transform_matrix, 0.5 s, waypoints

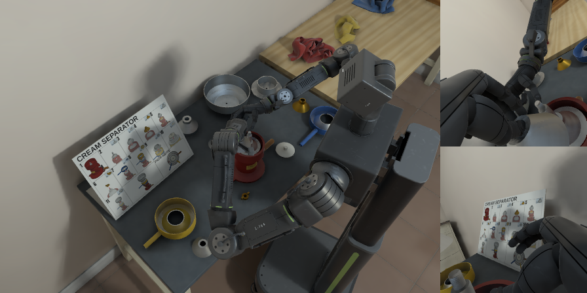R 451 -69 991, -2 89 -45, 96 15 24, 55, tips 13 5 104, 20 73 105, 5 73 105, -9 34 56, -18 33 50. L 408 20 1059, 6 -32 -94, -22 92 -33, 3, tips 13 -31 104, 20 -45 105, 5 -46 105, -9 -35 47, -18 -35 43. Base. Camera 45 787 2117, 30 -52 -80, -86 -50 0
right matrix: -0.282 0.959 -0.022 0.451 0.429 0.147 0.891 -0.069 0.858 0.241 -0.453 0.991; gripper: 0.055; thumb: 0.013 0.005 0.104; index: 0.020 0.073 0.105; middle: 0.005 0.073 0.105; ring: -0.009 0.034 0.056; little: -0.018 0.033 0.050
left matrix: -0.975 -0.215 0.062 0.408 -0.224 0.920 -0.322 0.020 0.012 -0.328 -0.945 1.059; gripper: 0.003; thumb: 0.013 -0.031 0.104; index: 0.020 -0.045 0.105; middle: 0.005 -0.046 0.105; ring: -0.009 -0.035 0.047; little: -0.018 -0.035 0.043
base: 0.000 0.000 0.000

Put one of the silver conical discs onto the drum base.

right matrix: -0.282 0.959 -0.023 0.452 0.430 0.147 0.891 -0.069 0.858 0.241 -0.454 0.991; gripper: 0.056; index: 0.020 0.074 0.105; ring: -0.009 0.034 0.055
left matrix: -0.993 -0.109 0.039 0.403 -0.116 0.923 -0.367 -0.055 0.004 -0.369 -0.929 1.058; gripper: 0.000; thumb: 0.014 -0.042 0.100; index: 0.019 -0.041 0.103; middle: 0.005 -0.042 0.102
